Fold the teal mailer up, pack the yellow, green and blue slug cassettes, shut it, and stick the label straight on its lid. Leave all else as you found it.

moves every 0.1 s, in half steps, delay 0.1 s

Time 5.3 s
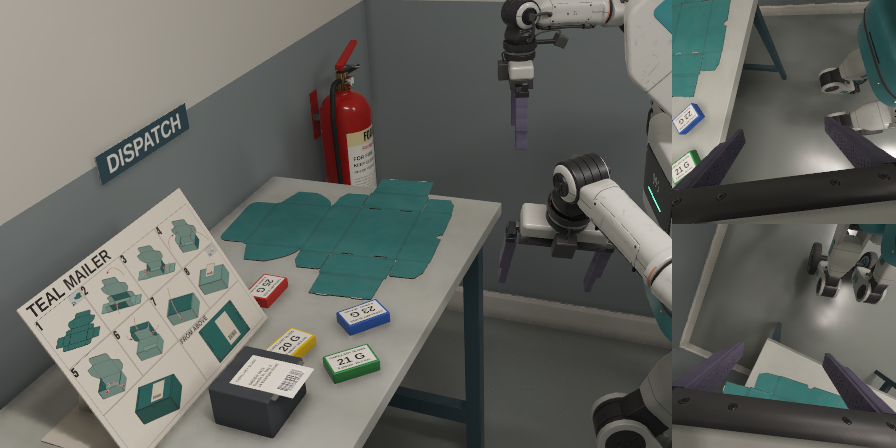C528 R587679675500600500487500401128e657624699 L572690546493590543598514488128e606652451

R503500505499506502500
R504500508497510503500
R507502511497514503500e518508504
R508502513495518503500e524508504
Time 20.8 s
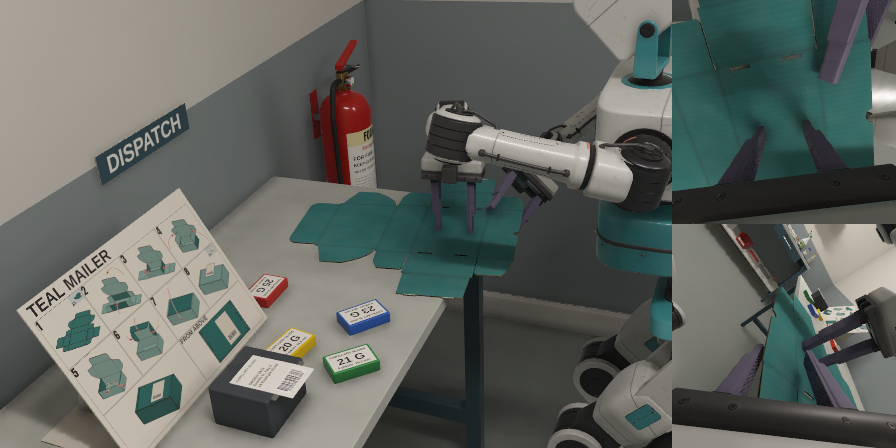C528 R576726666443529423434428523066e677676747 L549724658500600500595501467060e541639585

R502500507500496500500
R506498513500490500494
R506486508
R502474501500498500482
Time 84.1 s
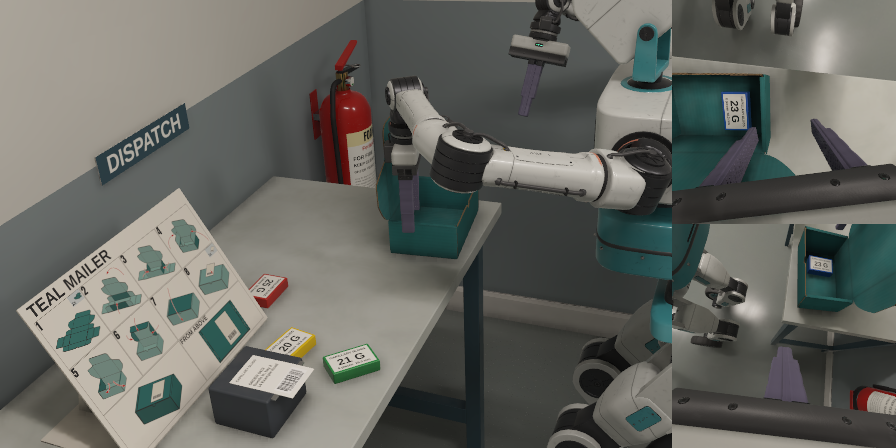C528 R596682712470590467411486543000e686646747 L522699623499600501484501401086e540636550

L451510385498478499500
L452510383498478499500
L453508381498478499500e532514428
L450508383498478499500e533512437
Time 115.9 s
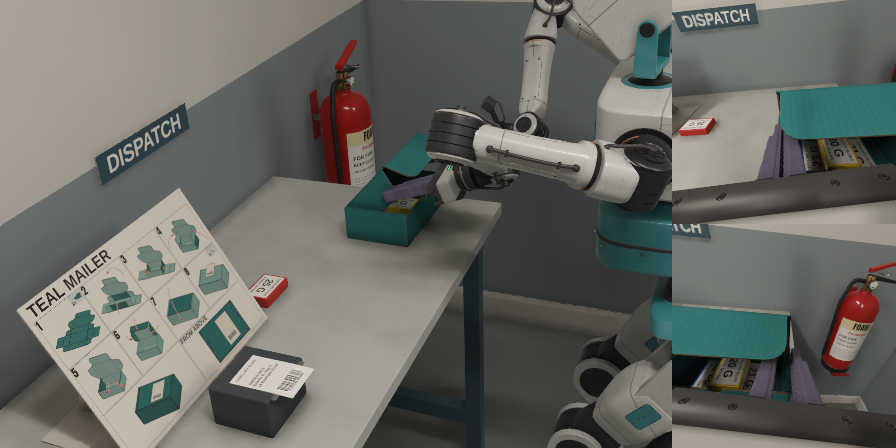C528 R537696695417535544548505587020e613619715 L512697653414535538539495592002e540633571

R547484530493484477500e606472575
R529484539490476461500e643474583
R517482537488468454540e648476563
R505476523490466461500e611472528
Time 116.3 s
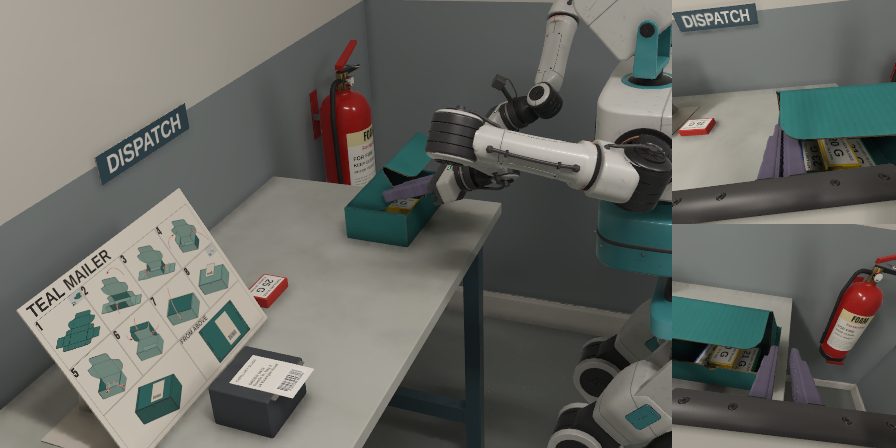C528 R547692701421552532539501592020e635613729 L512697653414535538539495592002e540633571

R499474510495466469500e568466497
R498476506499468472500e541474490
R498474508500468475500e526498504
R494470504502462475500e512526523
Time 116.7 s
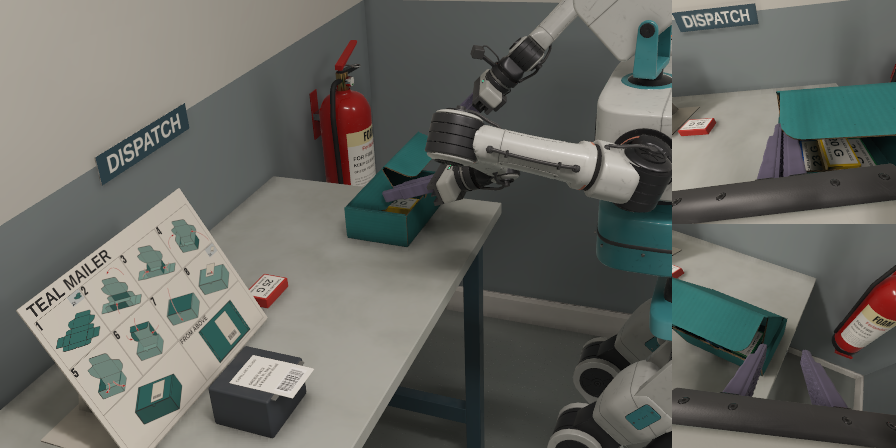C528 R547687705432572511515499599060e653607732 L512697653414535538539495592002e540633571

R492466499504456476500e496546532
R493464496504452476500e480550529
R491466489506448477500e456544517
R480470470510440476500e427520491
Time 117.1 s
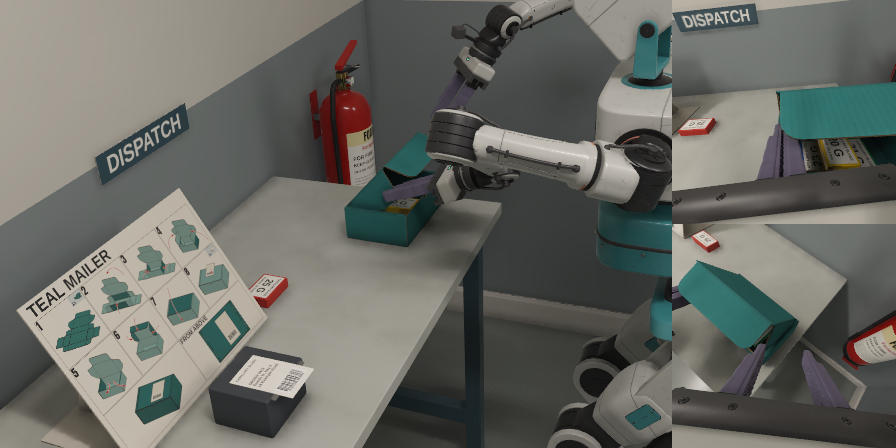C528 R546679705445584493483497599060e652615737 L512697653414535538539495592002e540633571

R467476447516434476500
R456486429519434479500
R452494421521436482500
R452498421522438484500
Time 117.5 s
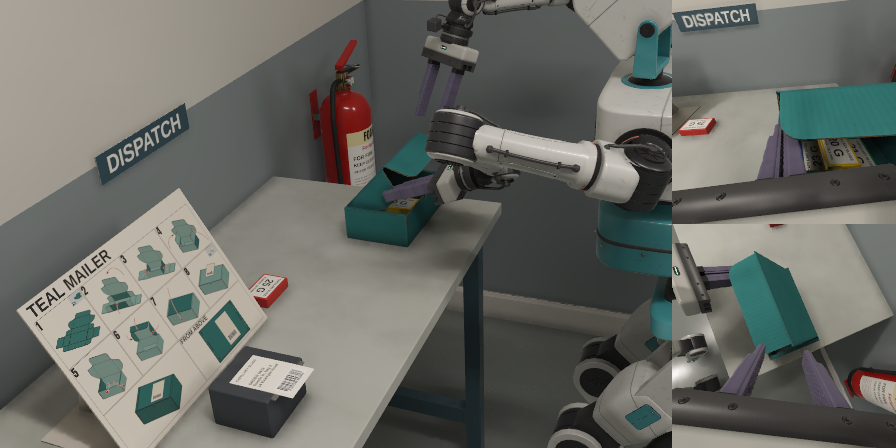C528 R539673694468593482439495579060e632617730 L512697653414535538539495592002e540633571

R458502429520444485500
R469512448514460488500
R478524470507476492500
R489536490502490494500
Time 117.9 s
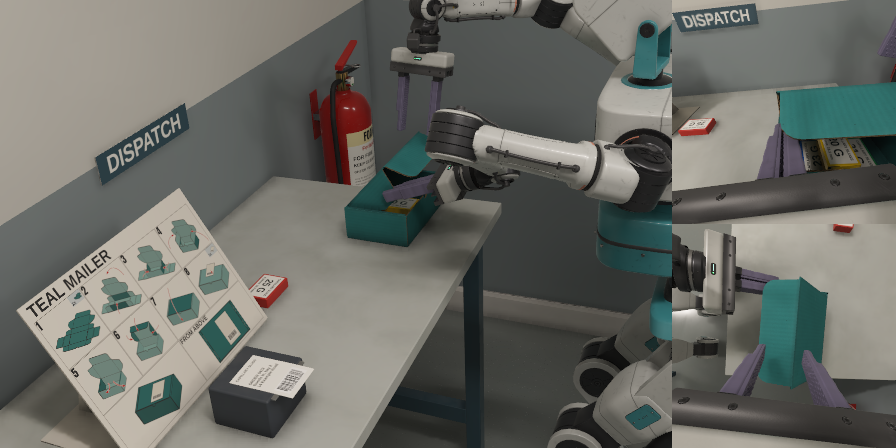C528 R531674679487598485412496548060e610619711 L512697653414535538539495592002e540633571

R494540500499498496500
R497534503497500497500
R497524503
hold
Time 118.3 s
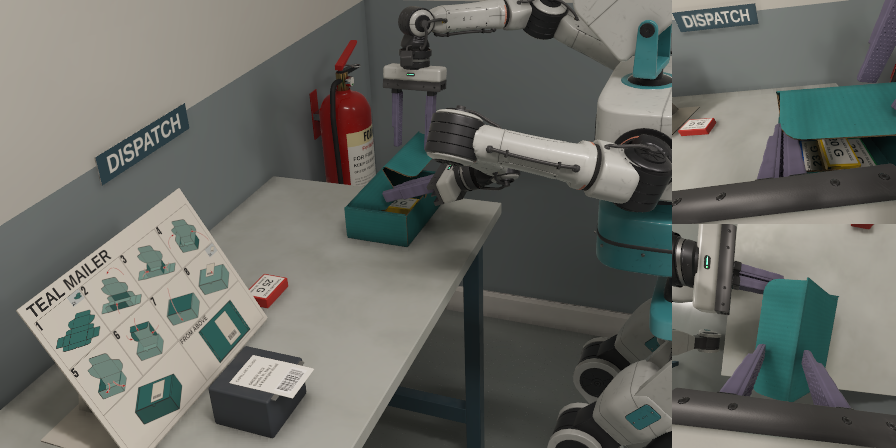C528 R529682677492599485410499543060e606623709 L512697653414535538539495592002e540633571

hold
hold
R500502500 L499502502498500499518
hold
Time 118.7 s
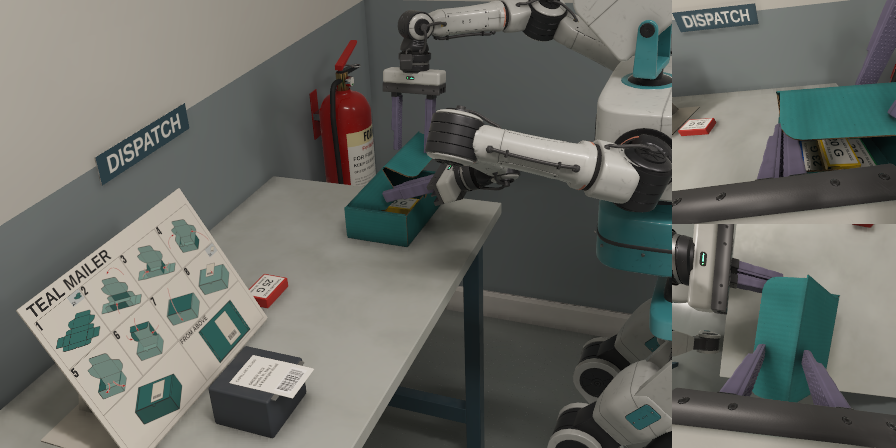C528 R529683678492598484410500543060e606624709 L512697653414535538539495592002e540633571

hold
hold
hold
L497498501
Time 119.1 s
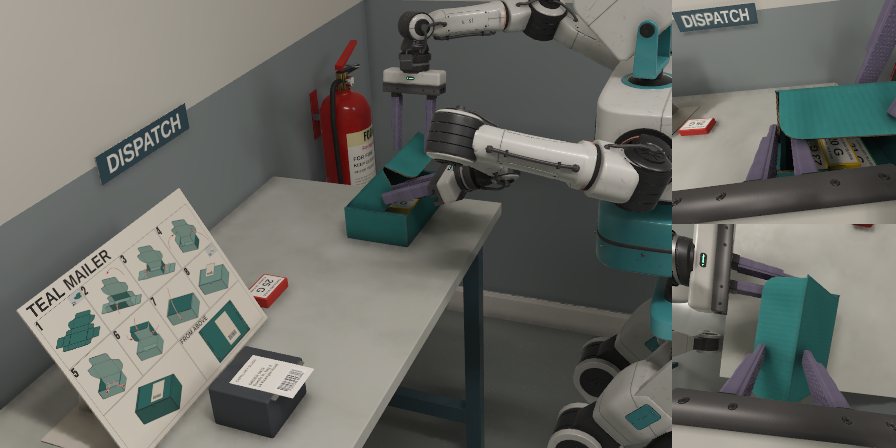C528 R529683678492598484410499543060e606624710 L512698653414536538539496592020e540633572

R500500500501500498500 L505494497
L525486487
L540482475501502498500
L535482459498506493500e506474456
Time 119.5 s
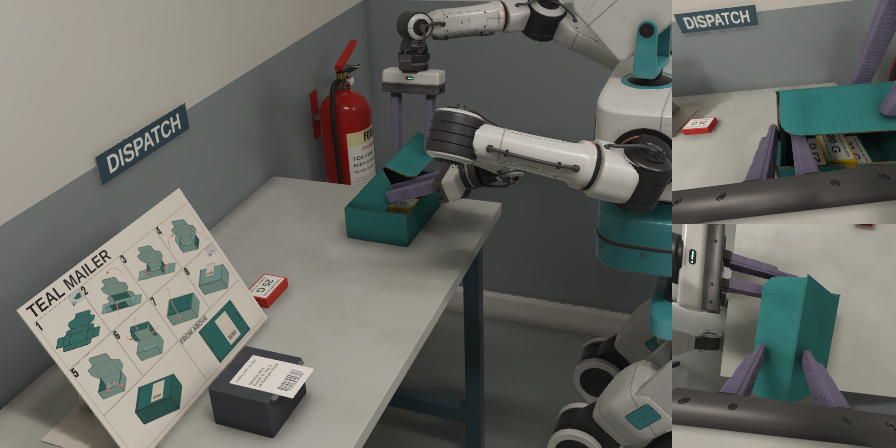C528 R529683678493599485410500543060e606624709 L516695651415536538539495592020e540633571

L515484448490512484500
L492486447480520472500
R500502500500500500497 L479486453472530463500
R500502500499500502500 L486480466471534465500
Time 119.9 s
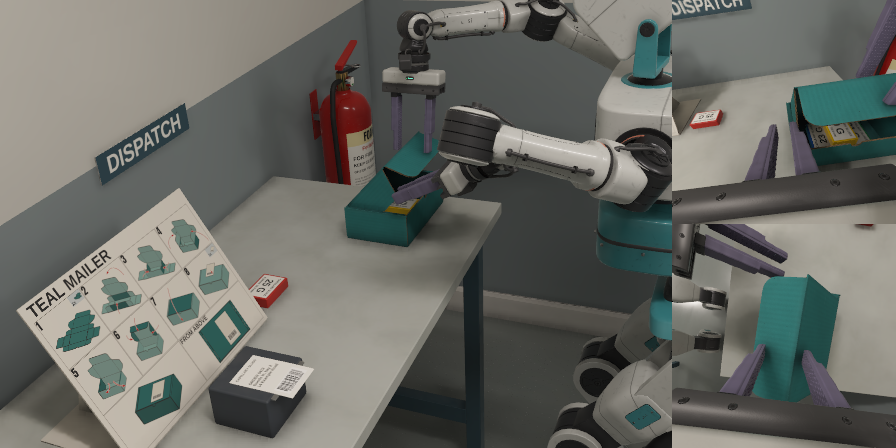C528 R529683678493599485410500543060e606624709 L517692640426553542549498587020e543625552

R497504501501500503500 L495476475473536468500
R495506503504500508500 L506478468474542477500
R492512504508500513493 L524482453478550491500
R490514505508502520487 L536488442481558500500
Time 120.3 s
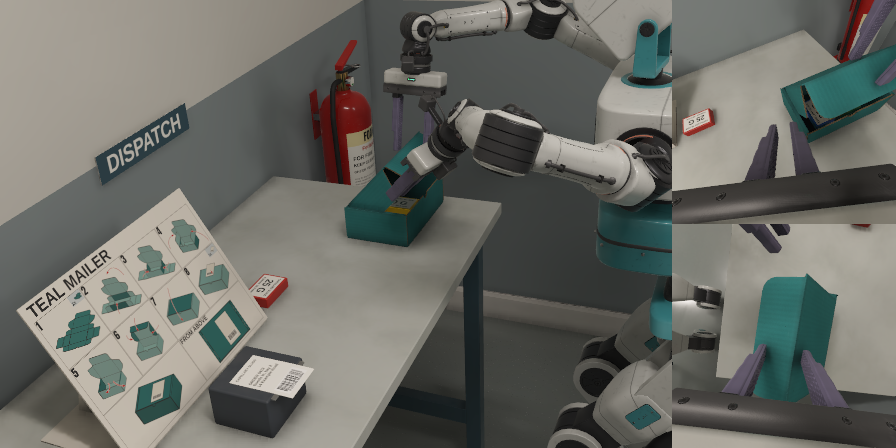C528 R528684678488598487410495543050e607623710 L517687633453574548573502569020e554620530

R490516505510500522500e529482522 L541490438482562505500e533576412
R490516505512500523500 L543490432482564505500e529588423
R492516504513500525500 L546492424480566504500
R495516503513500525500 L548490419477570505500
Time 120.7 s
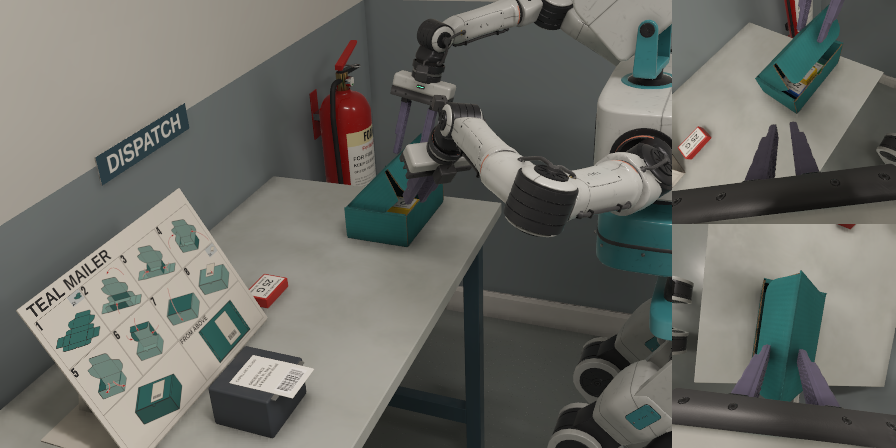C528 R526687679472596495413476542044e612619715 L526684619474579555595511528020e562634511

R499518502512500523500 L550488417475574505500
R502520501509500518497 L549488415475574505500
R504520499506500515500 L541492425480562504500
R507518498506500513505 L532494441483548501500
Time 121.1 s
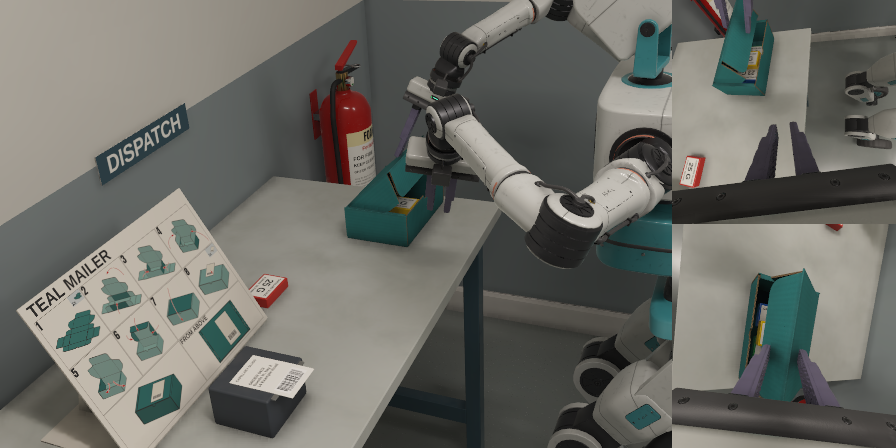C528 R527690679456590502418459540044e617616718 L536680601499587550595516474020e568643503

R507520498507500511500 L518498464487530500500
R509522497505500510510
R509524497503500505504
R509524497
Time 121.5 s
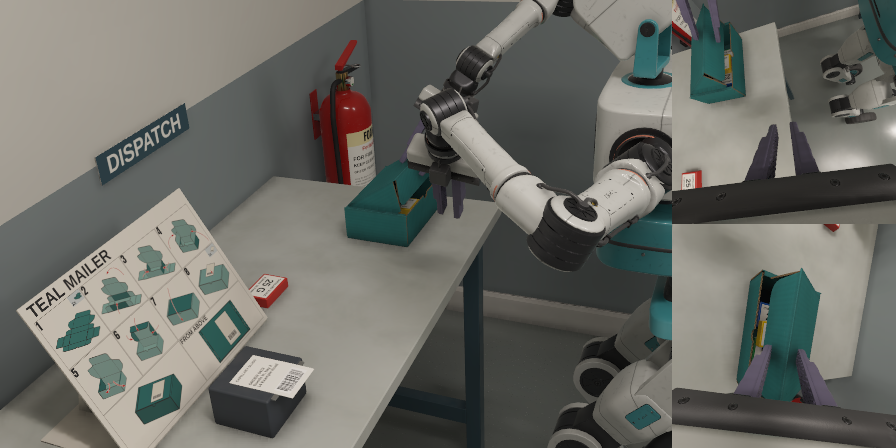C528 R528694678448585505422450537041e620613718 L540680595507589544589514457020e569643502

R515522494494502485500
R522520490485502468500
R525520489481500462500
R523520487482498465500
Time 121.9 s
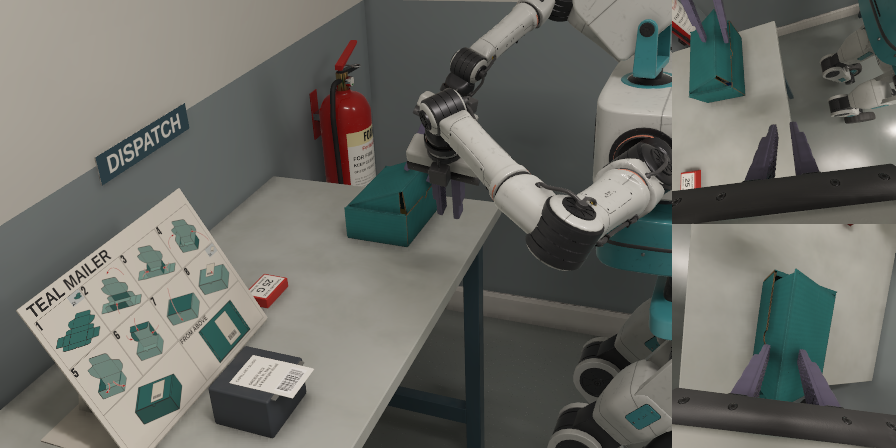C528 R532698676461592500416464541045e618616719 L540680595507590544589514457020e568643502

R518524489487500470500
R513526492488500477500
R508524494490500484500
R505522497496500488500
